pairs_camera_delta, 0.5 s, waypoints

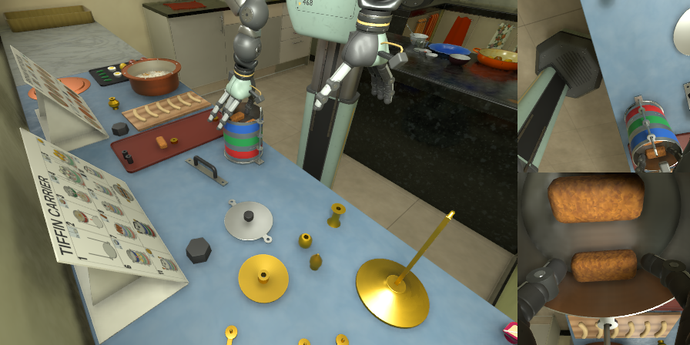R -69 -195 890, -16 63 76, -70 47 -54, 64, tips 0 -42 145, 23 100 131, 0 40 146, -23 100 131. L 211 -164 603, -2 74 67, -94 22 -27, 126, tips 0 85 139, 23 -84 140, 0 -84 140, -23 -84 140. Base. Camera 1456, 2 -75 -67

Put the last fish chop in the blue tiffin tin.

R: position x=-1 y=-22 z=-20 rotation rx=-0.4 ry=+0.6 rz=+0.8 grip=+1 thumb thumb_x=+0 thumb_y=-1 thumb_z=+0 index index_x=+0 index_y=+2 index_z=-1 middle middle_x=+0 middle_y=+0 middle_z=+0 ring ring_x=+0 ring_y=+2 ring_z=-1 | L: position x=+0 y=+0 z=+0 thumb thumb_x=+0 thumb_y=+0 thumb_z=-1 index index_x=+0 index_y=-1 index_z=+0 middle middle_x=+0 middle_y=+0 middle_z=+0 ring ring_x=+0 ring_y=+0 ring_z=+0 | base forward=+0 left=+0 turn_left=+0.0
